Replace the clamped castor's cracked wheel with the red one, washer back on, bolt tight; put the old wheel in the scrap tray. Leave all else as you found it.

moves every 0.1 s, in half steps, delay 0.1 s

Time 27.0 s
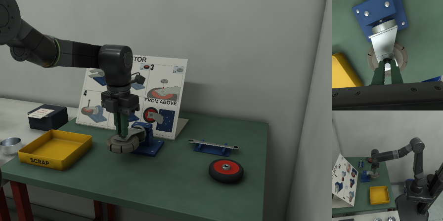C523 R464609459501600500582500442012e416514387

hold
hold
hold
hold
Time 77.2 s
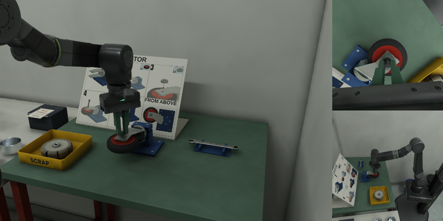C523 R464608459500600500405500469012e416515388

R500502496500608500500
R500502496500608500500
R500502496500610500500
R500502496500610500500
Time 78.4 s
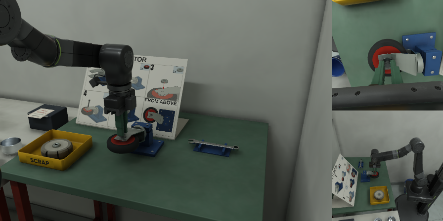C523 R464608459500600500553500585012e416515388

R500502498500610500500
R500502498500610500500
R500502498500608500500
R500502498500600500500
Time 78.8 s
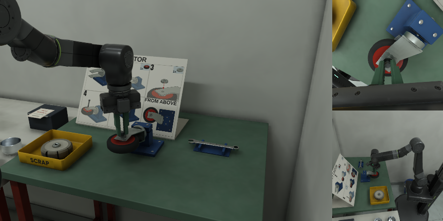C523 R464608459500600500598500520012e416515388

R500502498500564500500
hold
hold
hold
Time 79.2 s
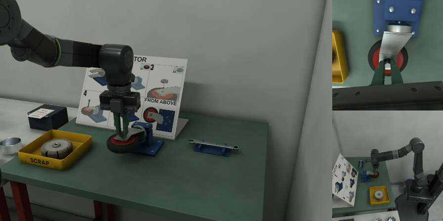C523 R464608459500600500598500482012e416515388

R500502498500502500511
hold
hold
R500500498
R500498498500476500500
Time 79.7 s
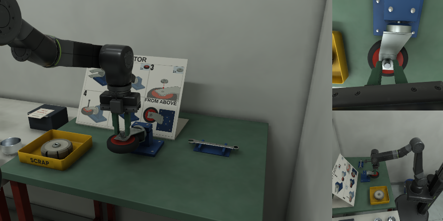C523 R464609459500600500598500481023e416515388

R498498498500432500500
R498498498500404500500
R500498498500394500500
R500498498500394500500
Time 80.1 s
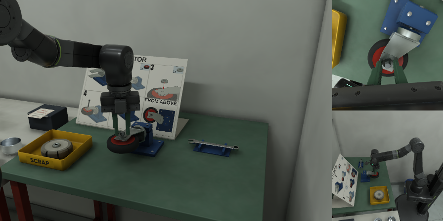C523 R464609459500600500594500534023e416515388

R500498498500394500500
R498498498500394500500
R498500498500394500500
R500500498500394500500
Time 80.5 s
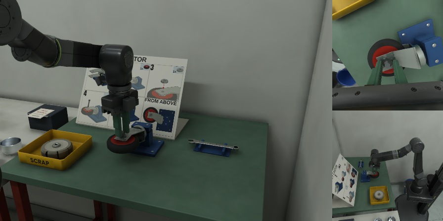C523 R464609459500600500541500591023e416515388

R500498498500394500500
R500498498500394500500
R498498498500392500500
R500498498500394500500
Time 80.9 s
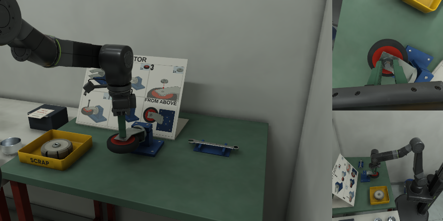C523 R464609459500600500463500593023e416515388

R500498498500394500500
R500500498500394500500
R498500498500394500500
R498498498500394500500
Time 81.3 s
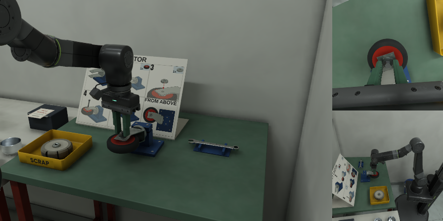C523 R464609459500600500407500537023e416515388

R500498498500394500500
R500498498500394500500
R500500498500394500500
R498498498500394500500
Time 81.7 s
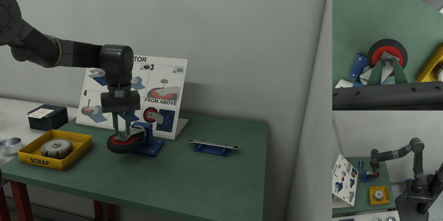C523 R464609459500600500409500459023e416515388

R498498498500394500500
R500498498500392500500
R500500498500392500500
R500500498500394500500
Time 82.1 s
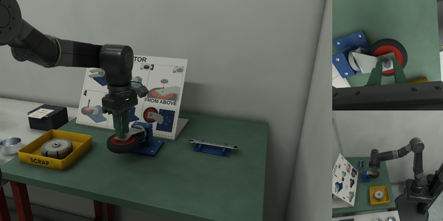C523 R464609459500600500467500406023e416515388

R498498498502394500500
R500498498502418500500
R500498496500462498500
hold
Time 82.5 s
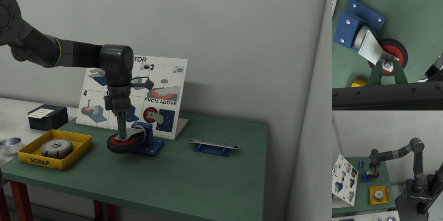C523 R464609459500600500532500405023e416515388

R498498498500500500500
R500498498500500500477
hold
hold
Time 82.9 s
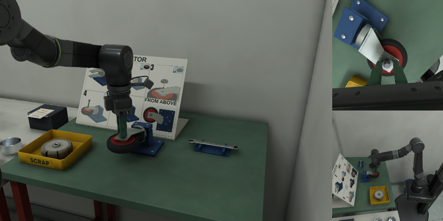C523 R464609459500600500533499406017e416515388

hold
hold
hold
R500500498500524500500
R500500498500566500500
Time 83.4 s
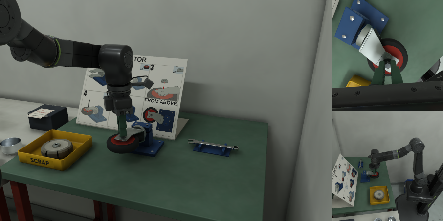C523 R464609459500600500526500404012e416515388

R500500498500596500500
R500500498500606500500
R500498498502606500500
R500498498502606500500
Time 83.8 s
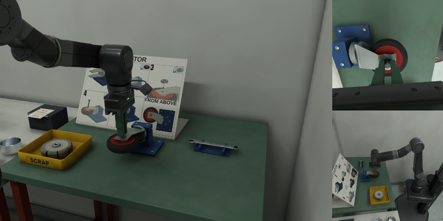C523 R464609459500600500453500412012e416515388

R500498498500606500500
R500498498500606500500
R500498498500606500500
R500498498500606500500
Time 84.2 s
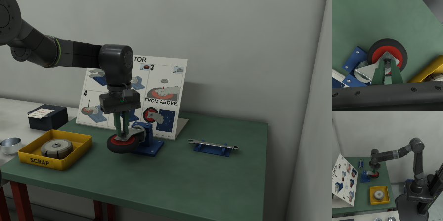C523 R464609459500600500404500473012e416515388

R500498498500606500500
R500498498500606500500
R500498498500606500500
R500498498500606500500
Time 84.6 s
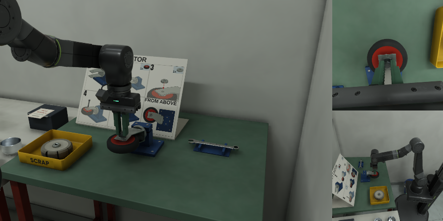C523 R464609459500600500414500551012e416515388

R500498498500608500500
R500498498500608500500
R500498498500606500500
R500498498500606500500
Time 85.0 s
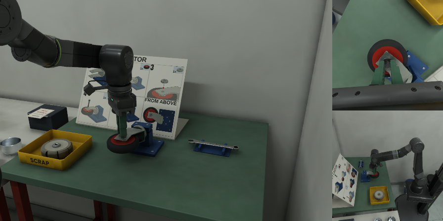C523 R464609459500600500477500597012e416515388

R500498498500606498500
R500498498500606498500
R500498498500606500500
R500498496502606500500
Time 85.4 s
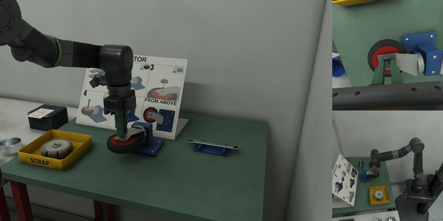C523 R464609459500600500554500584012e416515388

R500498496502606500500
R500498496500606500500
R500498496500606500500
R500498496500606500500
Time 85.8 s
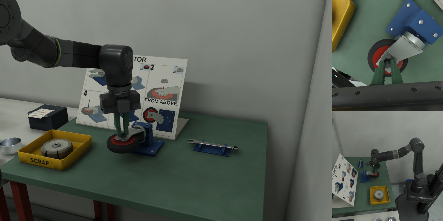C523 R464609459500600500598500519012e416515388

R500498496500582500500
R500496496500540500500
hold
hold
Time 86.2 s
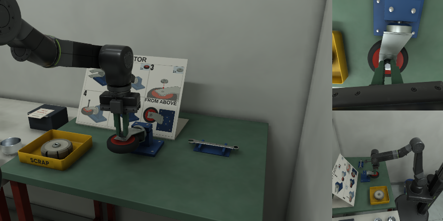C523 R464609459500600500598500481012e416515388

R500496496500500500511
hold
hold
hold
R500498498500498500500
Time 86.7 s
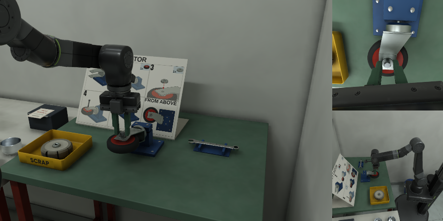C523 R464608458500600500598500481023e416514387

hold
R498500500500492500500
R498498498500454500500
R500498498500414500500
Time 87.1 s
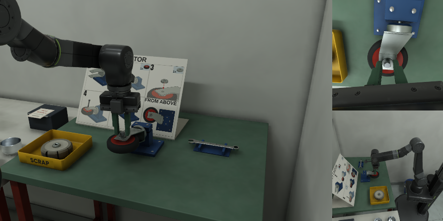C523 R464609459500600500600500496023e416515388

R500498498500398500500
R498500498500394500500
R498500498500394500500
R500498498500394500500
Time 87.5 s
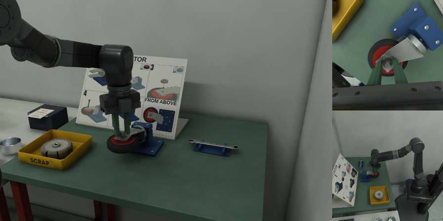C523 R464609459500600500573500568023e416515388

R500498498500394500500
R500498498500394500500
R500498498500394500500
R500498498500394500500
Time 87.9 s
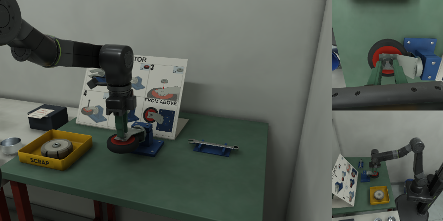C523 R464609459500600500502500600023e416515388

R498500498500394500500
R498500498500394500500
R500498498500394500500
R500498498500394500500
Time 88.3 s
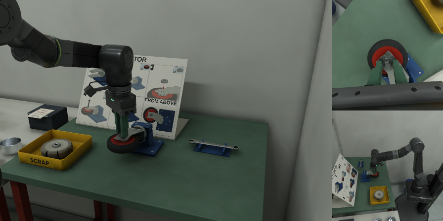C523 R464609459500600500429500571023e416515388

R500498498500394500500
R498498498500394500500
R498498498500394500500
R500500498500392500500
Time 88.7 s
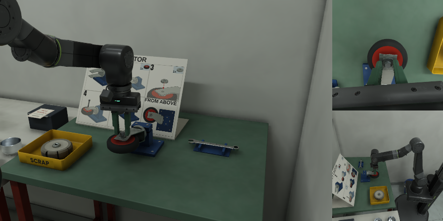C523 R464609459500600500400500498023e416515388

R500500498500392500500
R500498498500394500500
R498498498502394500500
R498498498502394500500
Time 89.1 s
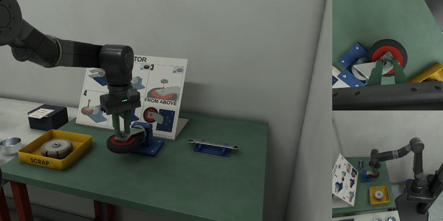C523 R464609459500600500433500426023e416515388

R500498498500394498500
R500498498500394498500
R500500498500394500500
R500498498500402500500
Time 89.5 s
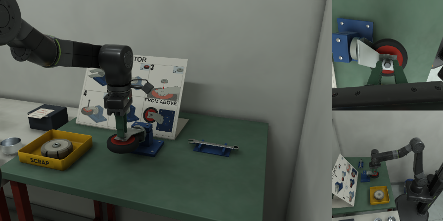C523 R464609459500600500506500400023e416515388

R500498498500438500500
R498498498
hold
R500498498500500500477
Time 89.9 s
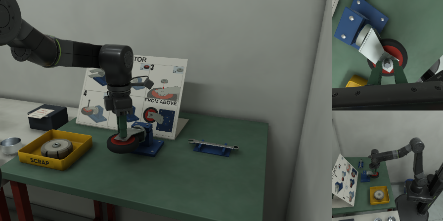C523 R464609459500600500533500406023e416515388

R500498498
hold
hold
hold
hold
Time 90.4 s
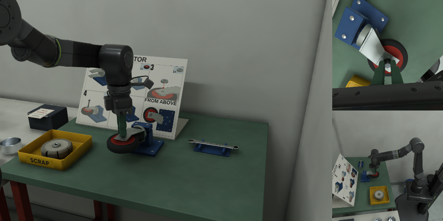C523 R464609459500600500533500406012e416515388

R500500496500508500500
R500500496500546500500
R500500496500584500500
R500500498500602500500
R500500498500608500500
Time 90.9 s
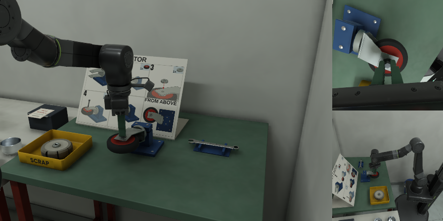C523 R464609459500600500492500400012e416515388

R500500498500608500500
R500500498500606500500
R500500498500606500500
R500500498500606500500
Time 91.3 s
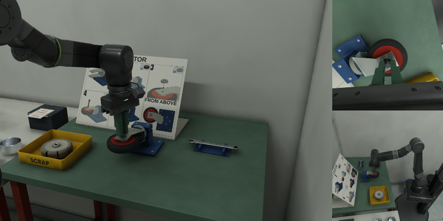C523 R464609459500600500422500438012e416515388

R500500498500606500500
R500500498500606500500
R500500498500606500500
R500500498500606500500
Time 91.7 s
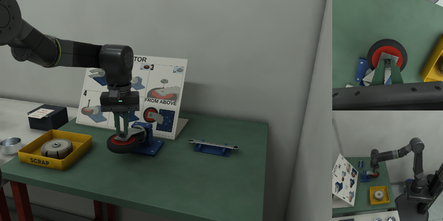C523 R464609459500600500401500513012e416515388

R500500498500606500500
R500500498500606500500
R500500498500606500500
R500500498500606500500
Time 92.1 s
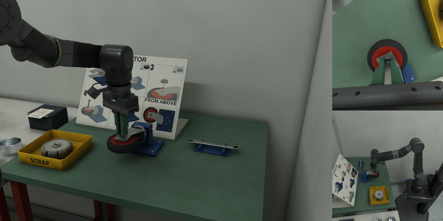C523 R464609459500600500441500580012e416515388

R500500498500606500500
R500500498500606500500
R500500498500608500500
R500500498500608500500
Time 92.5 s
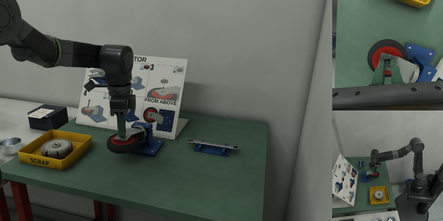C523 R464609459500600500517500599012e416515388

R500500496500606500500
R500500496500606500500
R500500496500606500500
R500500496500606500500
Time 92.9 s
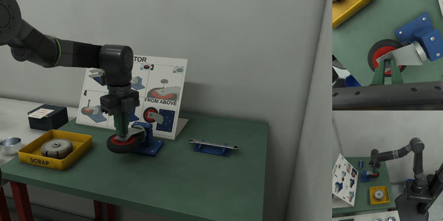C523 R464609459500600500583500556012e416515388

R500500496500606500500
R500500496500598500500
R500500496500562500500
hold
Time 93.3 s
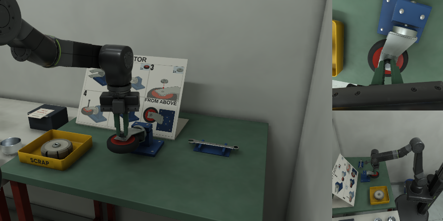C523 R464609459500600500599500486012e416515388

hold
R500500496500500500500
hold
R500500496500498500511
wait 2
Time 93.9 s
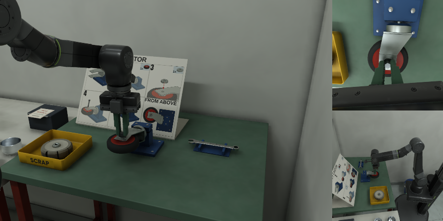C523 R464609459500600500598500481012e416515388

hold
hold
R500498500500500500500
R500498500500492500500
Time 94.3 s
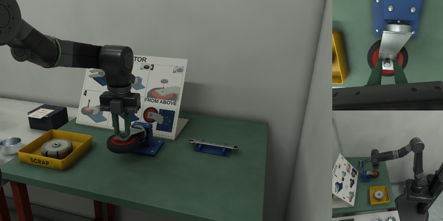C523 R464609459500600500598500482023e416515388

R498498498500456500500
R498498498500416500500
R498498498500396500500
R500498498500394500500
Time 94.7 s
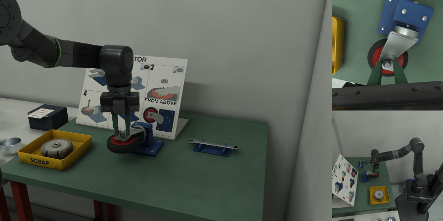C523 R464609459500600500597500524023e416515388

R500498498500394500500
R500498498500394500500
R500500498500394500500
R500500498500394500500
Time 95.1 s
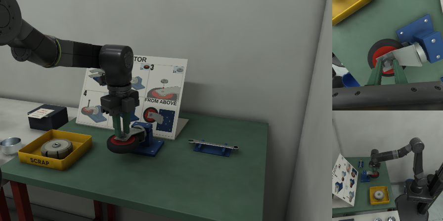C523 R464609459500600500550500587023e416515388

R498498498500394500500
R498498498500394500500
R500498498500394500500
R500500498500394500500
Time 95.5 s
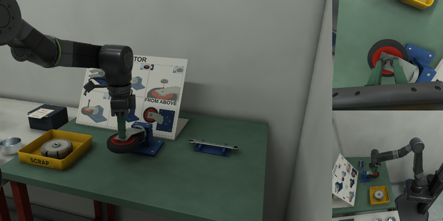C523 R464609459500600500472500596023e416515388

R500500498500394500500
R498498498500392500500
R498498498500394500500
R500498498500394500500
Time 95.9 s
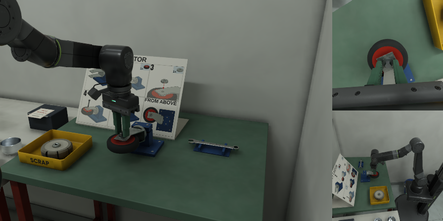C523 R464609459500600500411500546023e416515388

R500498498500394500500
R500498498500394500500
R498498498500394500500
R500500498500394500500
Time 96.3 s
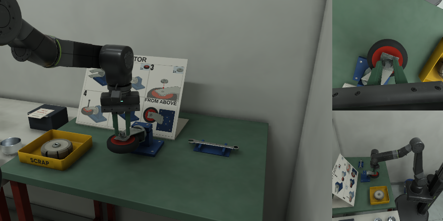C523 R464609459500600500405500468023e416515388

R500500498500394500500
R500498498500394500500
R498498498500394500500
R498498498502394500500
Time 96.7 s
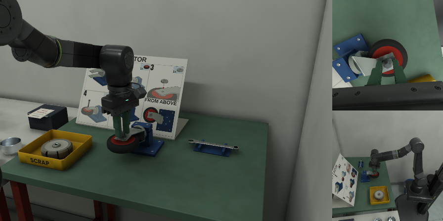C523 R464609459500600500457499410023e416515388

R500498498502394500500
R500498498500400498500
R500500498500438498500
R498500498500478500500
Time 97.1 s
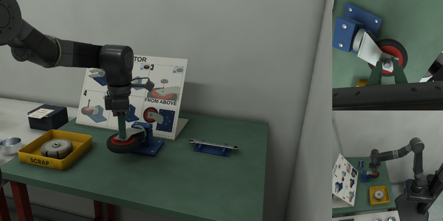C523 R464609459500600500530500404023e416515388

hold
R500498498500500500477
hold
hold
hold
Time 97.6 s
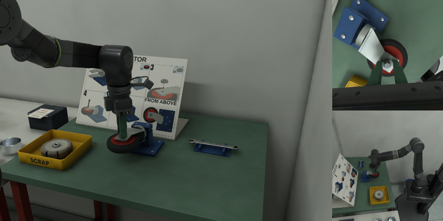C523 R464609459500600500534500406023e416515388

hold
hold
R500498498500508500500
R500498498500546500500
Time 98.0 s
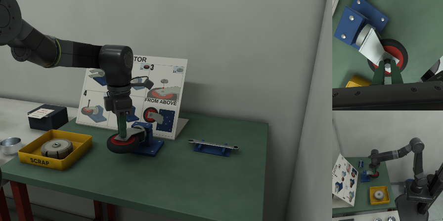C523 R464609459500600500533500406012e416515388

R500498498500584500500
R500498498500602500500
R500498498500606500500
R500498498502606500500
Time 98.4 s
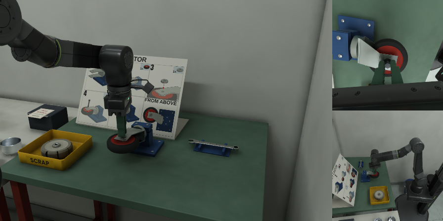C523 R464609459500600500471500404012e416515388

R500498498502606500500
R500498498500606500500
R500498498500606500500
R500498498500606500500
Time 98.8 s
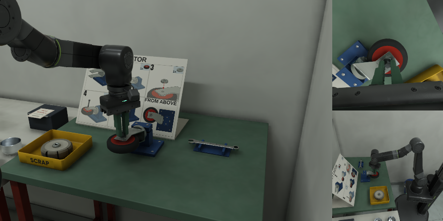C523 R464609459500600500411500454012e416515388

R500498498500606500500
R500498498500606500500
R500498498500608500500
R500498498500608500500
